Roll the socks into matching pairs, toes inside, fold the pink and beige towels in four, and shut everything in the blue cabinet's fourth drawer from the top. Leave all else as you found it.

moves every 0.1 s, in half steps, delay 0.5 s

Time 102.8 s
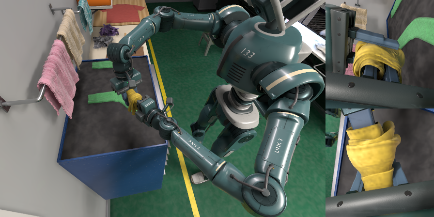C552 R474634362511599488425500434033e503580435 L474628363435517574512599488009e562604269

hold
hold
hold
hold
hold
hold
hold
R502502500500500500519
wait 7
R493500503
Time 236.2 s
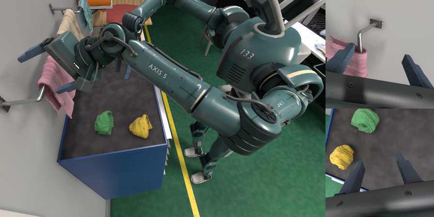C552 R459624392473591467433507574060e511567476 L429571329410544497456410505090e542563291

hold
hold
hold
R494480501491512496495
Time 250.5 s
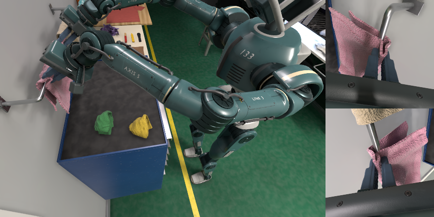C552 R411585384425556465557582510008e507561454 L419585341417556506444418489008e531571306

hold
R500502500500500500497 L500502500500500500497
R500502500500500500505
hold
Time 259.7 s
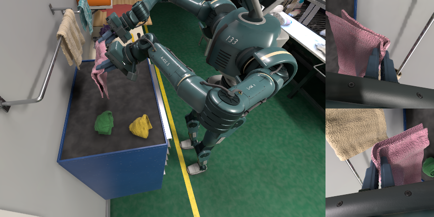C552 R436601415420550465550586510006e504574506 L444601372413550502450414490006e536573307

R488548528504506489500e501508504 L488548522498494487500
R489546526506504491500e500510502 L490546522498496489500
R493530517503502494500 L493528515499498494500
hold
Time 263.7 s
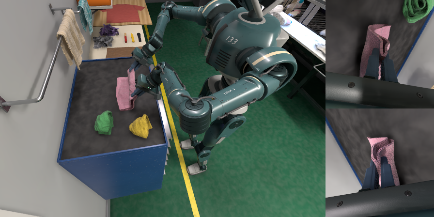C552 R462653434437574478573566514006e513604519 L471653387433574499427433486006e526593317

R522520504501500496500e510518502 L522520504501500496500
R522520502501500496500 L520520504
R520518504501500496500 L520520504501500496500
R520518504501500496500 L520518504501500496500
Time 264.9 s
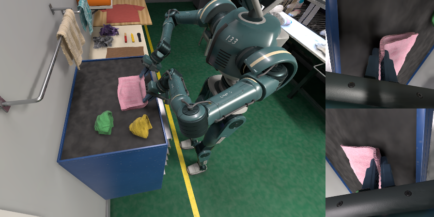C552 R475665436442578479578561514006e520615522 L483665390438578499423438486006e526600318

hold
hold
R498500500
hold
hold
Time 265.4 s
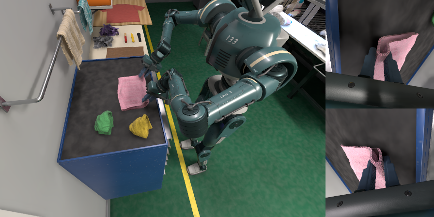C552 R475665436442578479578561514020e520615522 L483665390438578499423438486020e526600318

hold
R510498502 L508498500
R518498503e509508506 L516498501
R518496503e511512506 L518496503
R516494503500500500505e509510504 L516492503500500500505
R512490502e506502503 L512490502
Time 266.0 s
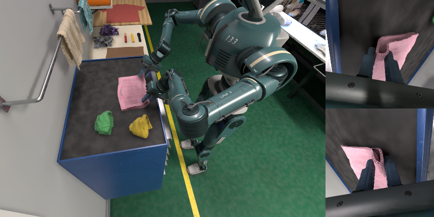C552 R475665436442579479578561514020e520615522 L483665390438578499423438486020e526600318

R510488502 L510488502
R506482501 L506482501
R504474501 L506474501
R504466501 L504466501
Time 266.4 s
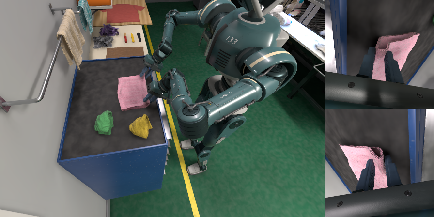C552 R477664437442578479578561514020e521616523 L486665390438578499423438486020e527600318

R504464501 L502464500
R500478500 L502478502
hold
R500500500
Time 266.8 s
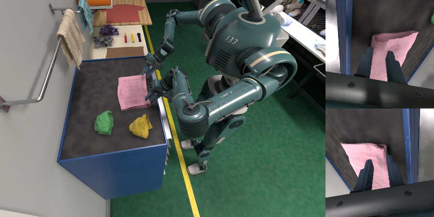C552 R480662437442578479578561514025e522616524 L488662391438578499423438486025e526599318

hold
R496498499502498500521 L500498500500498500521
R479492502508488500500 L498492500506488499500
R463486503512478500500 L498484502514478501500
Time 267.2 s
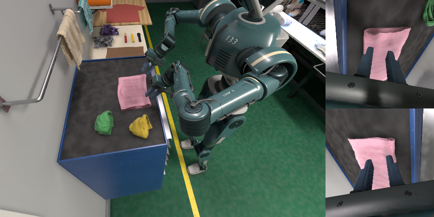C552 R480655437442578478577562514025e522614524 L489655391438578499423438486025e526596317

R456482504514474503500 L497482506516472503500e494504509
R456482504516472503500 L496484509516472503500e491502515
R459486502516472501500 L496486511516472503500
R461488501514472501500 L495488513516472503500
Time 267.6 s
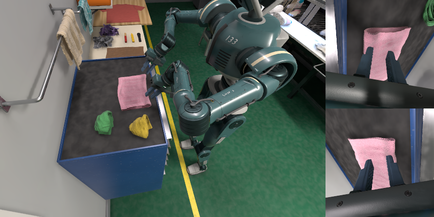C552 R480655437442578479578561515025e521614524 L489655391438578499423438485026e526596318

R463490501514472503500 L495490515516474501500
R465490501516474503500 L494490519516474501500
R467492500516474503500e485480491 L494492521516472503500
R470494498516472501500e485480491 L494494521516472503500
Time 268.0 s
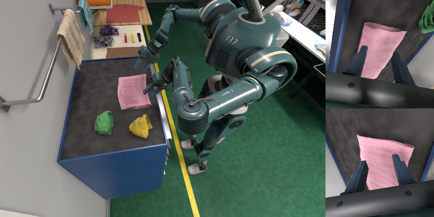C552 R471651438445580477572560536046e520609524 L488651392437578496428440464046e525597320

R474496499516472501500e488492489 L493496523516472503500
R478498500516474503500e488496488 L493496525516474503500
R480498498516474503500e488490489 L495498526516474501500
R482498497514472503500e488492488 L495498526516472501500
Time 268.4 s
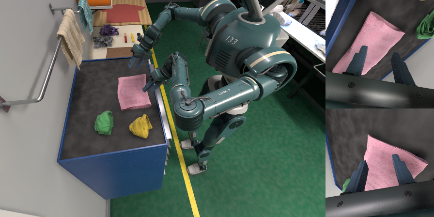C552 R463649438449582475562555556046e517607523 L487649395438578492439445443046e523600324

R484500497514472501500 L492502529516472503500
R486502497516474501500 L492502533516474503500
R488504498516474503500 L491504535514474503500
R489506496516472503500 L490506539514472503500
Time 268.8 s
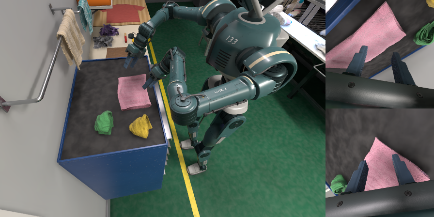C552 R457648438453585475547548574046e514604520 L486648401438578489454452425046e521603331

R489508494516472501500 L491508545516472503500
R491510494516474501500 L490510549516474503500
R493512493516474503500 L488512553516474501500
R494514491516472503500 L487514557516472501500
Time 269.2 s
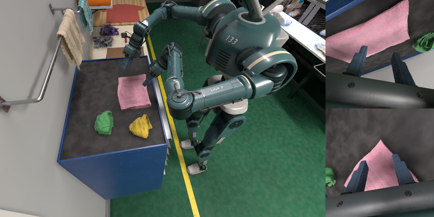C552 R454648437458587476530539587046e512602518 L484648407440578485472462412046e519607340

R494516491516472501500 L486516560518472503500
R496518491514474501500 L488518563518474503500
R498518489514474503500 L487520565516474503500e511504571
R500518490514474503500 L488518561514476503500
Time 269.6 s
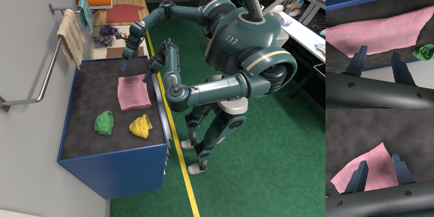C552 R451650436461590478510528596046e509602515 L482650416442579482492472404046e519611351

R501512494510484502500 L493510537510486502500
L497504514
hold
L500500498500500500500
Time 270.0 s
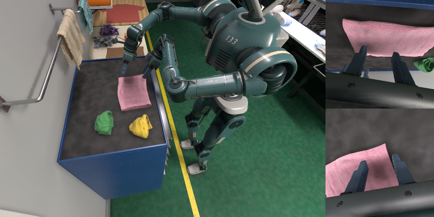C552 R450653434464591481492517598046e506602511 L479652428444581480510483402046e520615366

L500502500
R498508500 L500510502
R496518499 L499516504
R496522499 L499520506
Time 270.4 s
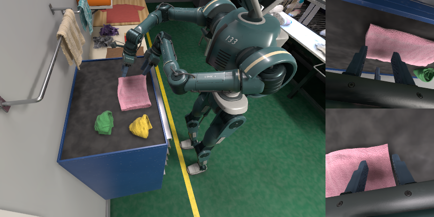C552 R450656433465592483477509597046e505602509 L477656438446582479524491403046e522615376

R498522500 L498520508
R498522500 L498522508
R496520499e499504496 L501522506500500502500
R496520501e498498498 L501520506
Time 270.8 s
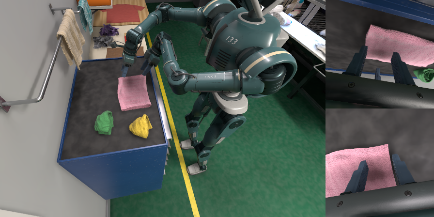C552 R450656433465592483477509597046e505603509 L477656438446582479524491403046e522616376

R496518501498502500500e500506498 L499518506
R498512500e500506498 L499512504
R500504500500500500500
hold
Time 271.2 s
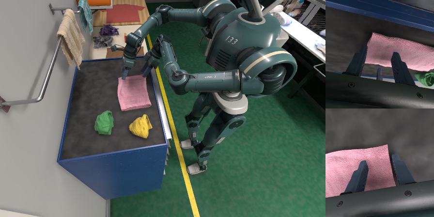C552 R449661433465592483477509597046e505605508 L477661440446582479524491403046e523618378

hold
hold
hold
R500502498 L498502500
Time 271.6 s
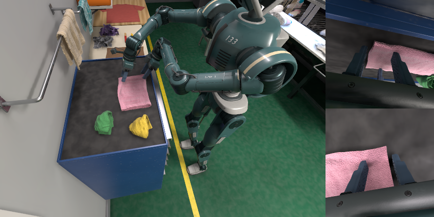C552 R448665433465592483478510597046e505606507 L477665441446581479524491403046e524619379

R498504498 L498504498
R498506500 L498506498
R498506500 L496504499
R498506500 L496504499
R498506498 L498504500
R498506498 L498504500
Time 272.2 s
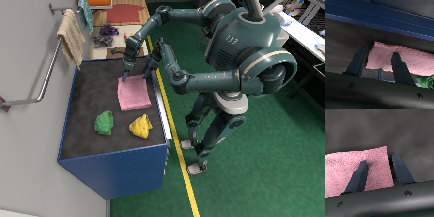C552 R448665432465592483478510597046e505605507 L477665441446581479524491403046e524619379

R498506500
R498506500 L498502500
R498506500
hold
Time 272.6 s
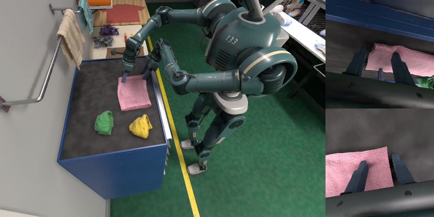C552 R448667432465592483478510597046e505606507 L476666441446581479524491403046e525619379

L498502500
hold
hold
hold
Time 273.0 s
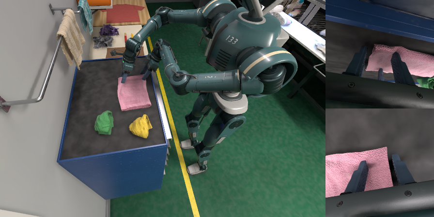C552 R448667432465592482478510597046e505606506 L476666440446581479524491403046e525619379

L498502500
L498504500
hold
L498502500
L498504500
hold
L498504500
